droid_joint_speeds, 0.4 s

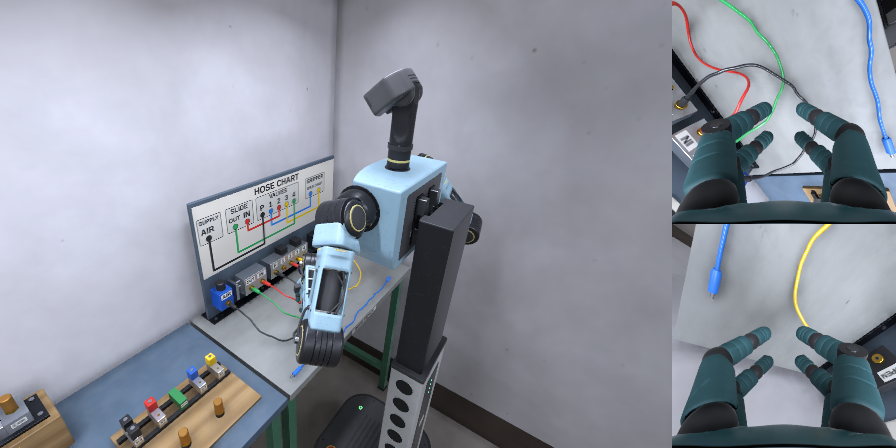R joints -48 19 7 138 7 -74 -25, 263 -313 123, 30 -13 -95, 79 59 17, 25, tips 18 -21 131, 19 20 131, -19 20 131, -19 -20 131. L joints -22 39 -36 136 6 -76 20, 272 125 128, 31 -17 -94, -79 50 -35, 24, tips 19 20 131, 19 -20 131, -19 -20 131, -19 20 131. Torso joints 926. Base. Camera -306 810 892, 50 -74 -45, -82 -58 4

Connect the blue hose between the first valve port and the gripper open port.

[-0.10, -0.29, 0.26, -0.09, 0.35, -0.33, 0.29, 0.78, 0.000, 0.000, 0.000, 0.000, 0.000, 0.000, 0.000, 0.000, 0.000, 0.000, 0.000, 0.000, -0.66, 0.23, 0.72, 0.00, 0.52, -0.01, 0.44, 0.78, 0.000, 0.000, 0.000, 0.000, 0.000, 0.000, 0.000, 0.000, 0.000, 0.000, 0.000, 0.000, 0.000, 0.000, 0.000, 0.000]
